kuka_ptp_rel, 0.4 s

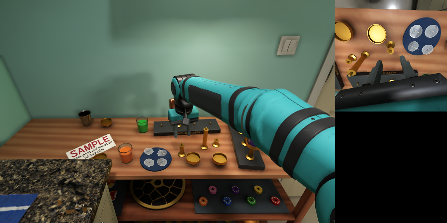R joints -14 1 104 -1 70 4, 666 144 113, 9 1 -100, -17 99 0, 45. Base. Camera 46 242 609, 85 -5 -53, -8 -100 -2

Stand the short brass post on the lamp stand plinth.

PTP_REL {A1 -0.09, A2 -0.13, A3 1.20, A4 -0.02, A5 -1.09, A6 -0.10}
